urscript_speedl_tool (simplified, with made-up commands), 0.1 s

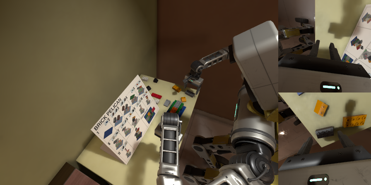R 311 799 734, 0 100 0, -72 0 69, 83. L 77 696 295, 0 100 0, -82 0 58, 33. Base. Camera 851, -6 73 68, 100 8 0

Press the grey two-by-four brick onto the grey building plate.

right: speedl(in_tool([0.000, 0.000, 0.000, 0.00, 0.00, 0.00]), a=5)
right: rq_move(62)
left: speedl(in_tool([0.000, 0.000, 0.000, 0.00, 0.00, 0.00]), a=5)
left: rq_move(178)
set_base([0.000, 0.000, 0.00])
